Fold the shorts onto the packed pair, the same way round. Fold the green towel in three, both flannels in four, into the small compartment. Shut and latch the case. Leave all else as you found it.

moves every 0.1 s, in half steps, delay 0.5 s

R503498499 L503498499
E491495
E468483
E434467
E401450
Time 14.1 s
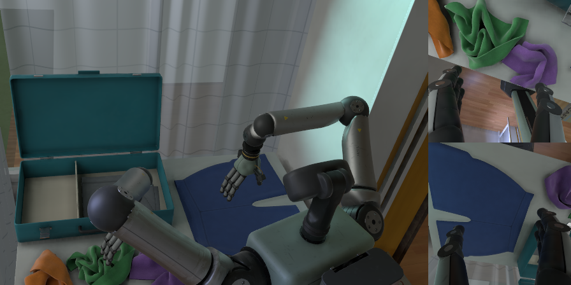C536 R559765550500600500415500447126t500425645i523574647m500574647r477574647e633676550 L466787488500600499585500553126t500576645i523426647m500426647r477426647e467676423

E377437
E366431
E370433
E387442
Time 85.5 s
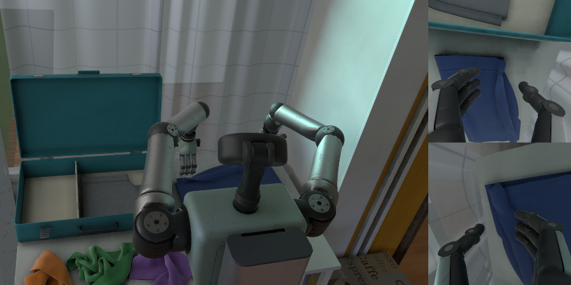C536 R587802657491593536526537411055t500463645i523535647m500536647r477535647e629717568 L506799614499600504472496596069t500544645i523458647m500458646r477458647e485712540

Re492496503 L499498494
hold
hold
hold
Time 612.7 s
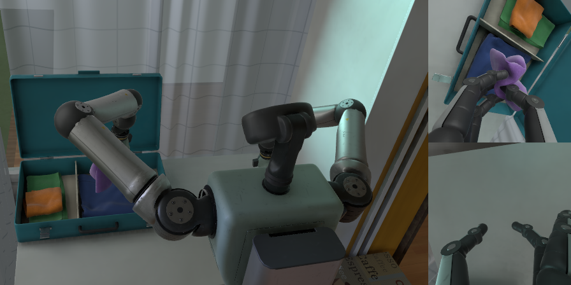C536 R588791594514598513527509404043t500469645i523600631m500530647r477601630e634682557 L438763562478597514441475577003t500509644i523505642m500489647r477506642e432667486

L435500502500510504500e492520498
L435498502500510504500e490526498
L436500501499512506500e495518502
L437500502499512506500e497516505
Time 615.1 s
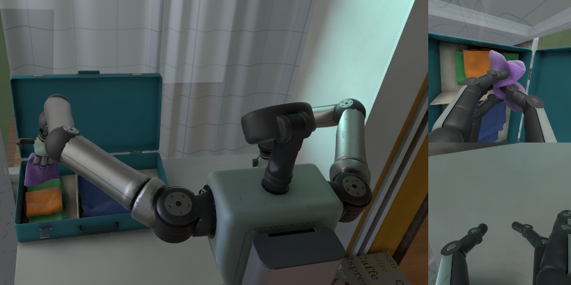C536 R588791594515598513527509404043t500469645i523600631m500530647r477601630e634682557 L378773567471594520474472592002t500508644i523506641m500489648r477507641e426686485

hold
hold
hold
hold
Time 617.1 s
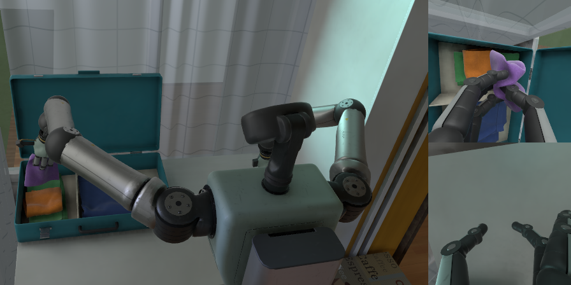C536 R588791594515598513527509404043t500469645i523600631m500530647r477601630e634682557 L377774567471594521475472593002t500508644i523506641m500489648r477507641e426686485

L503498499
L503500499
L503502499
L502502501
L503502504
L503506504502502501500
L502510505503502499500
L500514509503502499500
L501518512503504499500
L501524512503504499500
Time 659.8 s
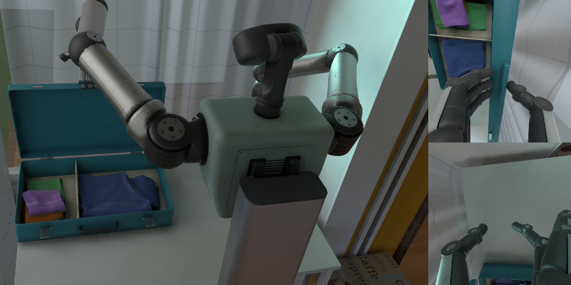C536 R578758623514598513527509404043t500469645i523600631m500530647r477601630e624649586 L412712615495599516474483595023t500520644i523480646m500480646r477480646e432639529

Lt500478490m500514495
L503506499500502500500i500515495
hold
hold
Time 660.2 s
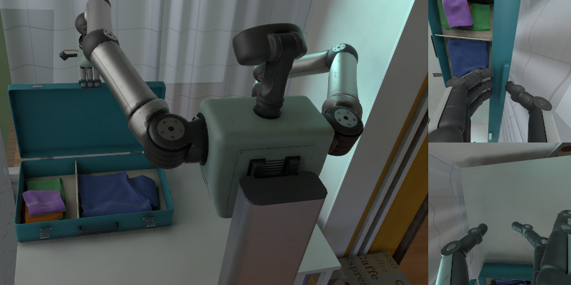C536 R578757623514598513527509404043t500469645i523600631m500530647r477601630e624649586 L412712615497599511474489596020t500518643i523481646m500481646r477480646e439639536

L503502499t500480491
L503498499
L504496497e501494498
L504492495e498490495
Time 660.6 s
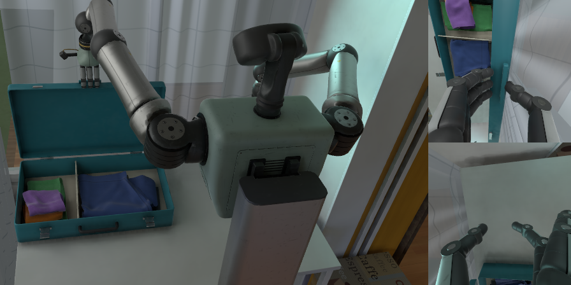C536 R578757623514598513527509404043t500469645i523600631m500530647r477601630e624649586 L412712615498600509474491596019t500517643i523480646m500480646r477480646e444640540

L504492491e492492489
L506492487
L509494482
L509494480504498502500t500481492i500514495
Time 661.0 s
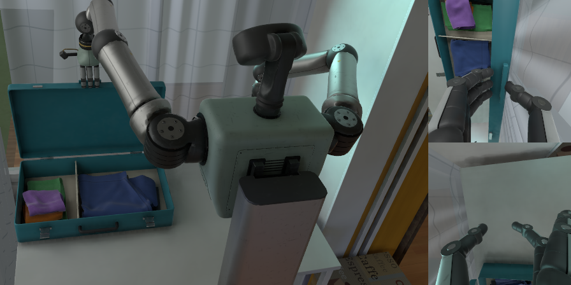C536 R578758623514598513527509404043t500469645i523600631m500530647r477601630e624649586 L412712616497600508474491596019t500517643i523480646m500480646r477480646e445640541

L509494477
L510496474503500499500
L511498472503500499500t500481491m500509497r500511496
L511502472t500491497i500504500m500505500r500506499
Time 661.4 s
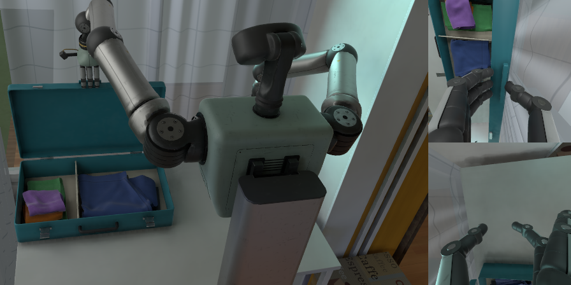C536 R578758624514598513527509404043t500469645i523600631m500530647r477601630e624649586 L412712615498600509474491596019t500517643i523481646m500481646r477481647e442637538

L510502469504500502500t500496499i500502500m500502500r500503500
L512502466504500502500t500499501i500501501m500501501r500501501
L512504466504500500500t500502501i500499500m500500501r500500501
L512506466506500501500t500503502i500498501m500499501r500499500
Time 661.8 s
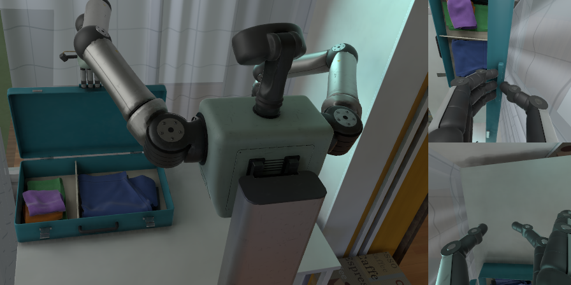C536 R578757623514598513527509404043t500469645i523600631m500530647r477601630e624648586 L413712611497599511474489596003t500509640i523489644m500488643r477488644e436635531

L513506464506500501500i500499501m500501500r500501500
L513508464505500503500t500502502m500499500r500500501
L511508463507500503500t500502502r500499501
L510506465508500502500t500504501i500498500m500497500r500497500
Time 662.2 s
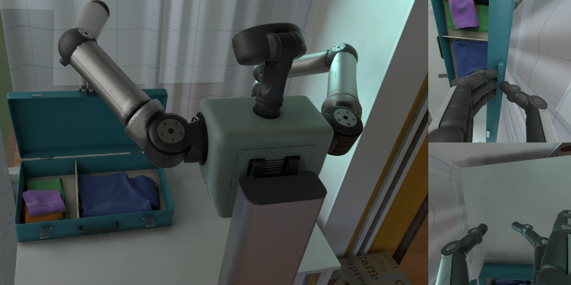C536 R578757623514598513527509404043t500469645i523600631m500530647r477601630e624649586 L415713604496599513474486596005t500510641i523488645m500488645r477487645e428634522

L509506467508500502500t500506501i500497500m500496501r500496500
L510508469506500501500t500505501
L508504479
hold
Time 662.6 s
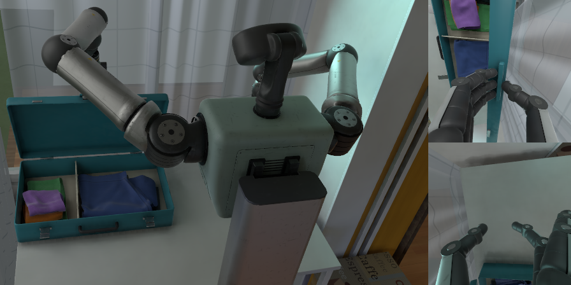C536 R578757623514598513527509404043t500469645i523600631m500530647r477601630e624649586 L417715597495598518475481595008t500513643i523486646m500487646r477487646e420635512

L503498499
L503498499
hold
L504500495502500501500
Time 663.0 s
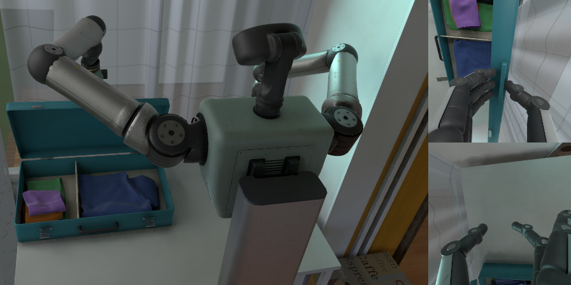C536 R578757623514598513527509404043t500469645i523600631m500530647r477601630e624649586 L419717591494597523475476594017t500518645i523484646m500484646r477484646e415637502

L505504494
L505506489502500501500
L504506487502500501500
L506506483504500502500
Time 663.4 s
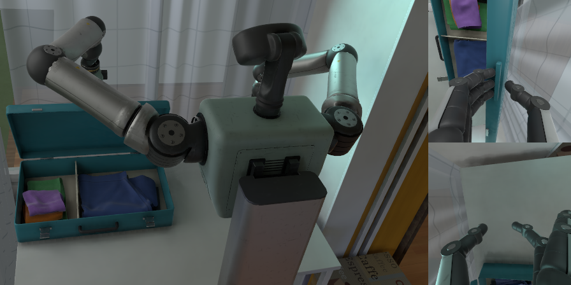C536 R578758624514598513527509404043t500469645i523600631m500530647r477601630e624649586 L419717591494597523475476594018t500519645i523483646m500483647r477483646e414638501

L508506479
L510508474504500502500
L509510471506500501500
L509512467506500501500
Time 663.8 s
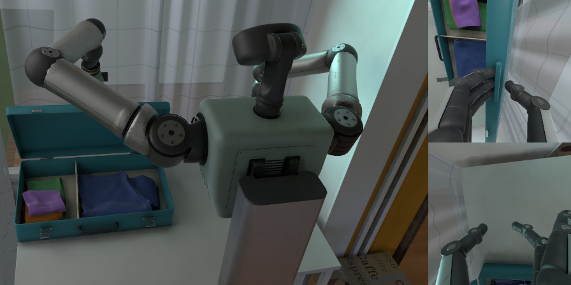C536 R578757623514598513527509404043t500469645i523600631m500530647r477601630e624649586 L419718590494597524475475594018t500519645i523483646m500483647r477483646e414638500

L510512465505500503500
L513516464507500503500
L513518464508500502500
L511520463506500501500
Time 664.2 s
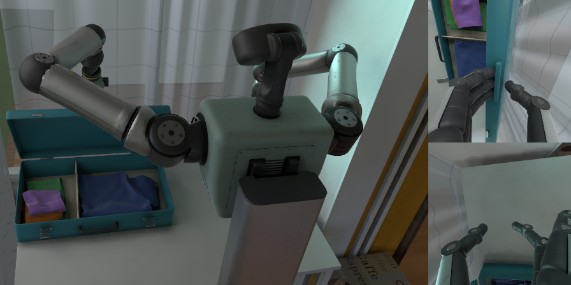C536 R578757623514598513527509404043t500469645i523600631m500530647r477601630e624649586 L420720585492596527475472593018t500519645i523483646m500483647r477483646e411640495

L511520463508500502500
L512522461510500502500
L512524461509500504500
L511524463507500503500
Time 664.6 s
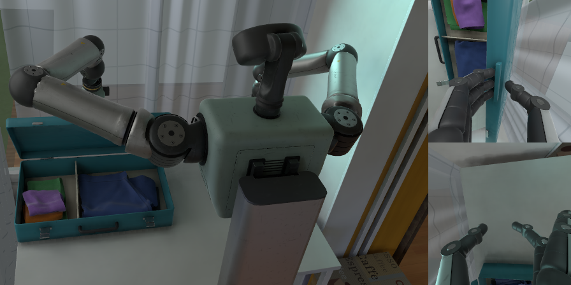C536 R578757623514598513527509404043t500469645i523600631m500530647r477601630e624649586 L422724578491594532476467591018t500519645i523483646m500483647r477483646e408645486

L513526464508498502500
L513528464508498502500
L510526465510500502500
L508526469510500502500
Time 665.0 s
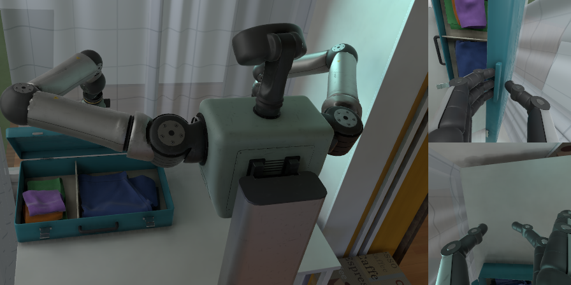C536 R578757623514598513527509404043t500469645i523600631m500530647r477601630e624649586 L424729571490592538476461589018t500519645i523483646m500483647r477483646e406651476

L508526469507500503500
L509524471507500503500
L509524476506500501500
L509522477504500500500
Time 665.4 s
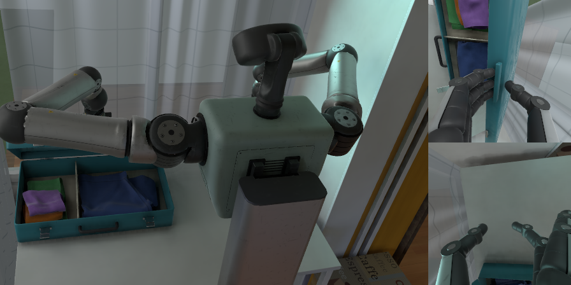C536 R578757623514598513527509404043t500469645i523600631m500530647r477601630e624649586 L426735563488589543476455586018t500519645i523483646m500483647r477483647e405658467

L507518481504500502500i500500501r500501500
L505514485504500502500
L506512487504500502500
L505508489
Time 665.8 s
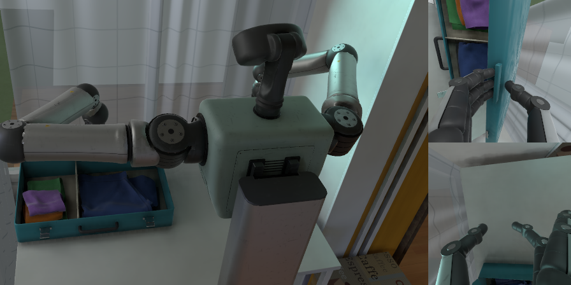C536 R578757623514598513527509404043t500469645i523600631m500530647r477601630e624649586 L428741557486586548477450583018t500519645i523483646m500483647r477483647e406664457

L503506493m500501500
Li500501499r500502500
hold
hold
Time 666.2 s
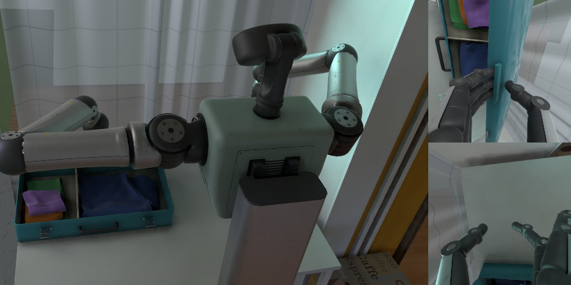C536 R578757623514598513527509404043t500469645i523600631m500530647r477601630e624649586 L429745554486585551478447582019t500519645i523482647m500482647r477482647e407668451

L504500497502500501500
L503504493r500502499
L505508489502500501500r500502499
L505510489502500501500
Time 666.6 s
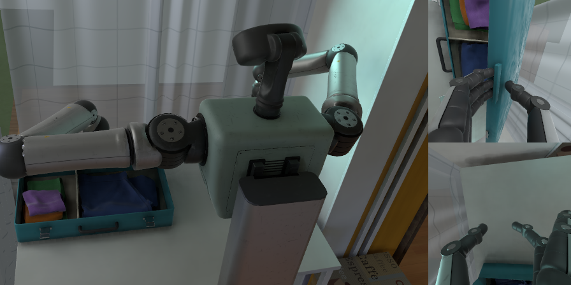C536 R578757623514598513527509404043t500469645i523600631m500530647r477601630e624649586 L429747553486585551478447582019t500519645i523483647m500482647r477482647e408669449

L506514487504500500500i500499500m500500499r500501499e504498487
L505518485t500501500m500499500
L507522481504500502500r500500499
L507522481505500503500
L507526481505500503500t500501500e505496480
